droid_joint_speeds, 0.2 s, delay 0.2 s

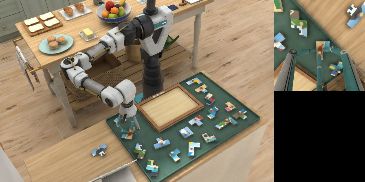R joints 82 82 -69 97 -92 96 1, 478 -461 31, 0 0 -100, -97 -24 0, 26, tips 0 -20 200, 17 10 200, -17 10 200. Torso joints 249. Base. Camera 1322 -860 1193, -64 35 -69, 53 84 -7

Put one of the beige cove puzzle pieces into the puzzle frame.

[-0.02, 0.01, -0.01, 0.00, 0.00, -0.02, -0.01, 0.85, 0.000, 0.000, 0.000, 0.000, 0.000, 0.000, 0.000, 0.000, 0.000, 0.000, 0.000, 0.000, 0.00]
